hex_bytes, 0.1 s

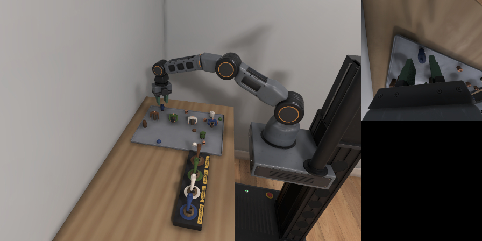R -84 620 1051, 0 100 0, 91 0 42, 33. Base. Camera 683, 2 58 81, 100 -3 0

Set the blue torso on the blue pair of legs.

7F47FA8407F87FF816A56800800800
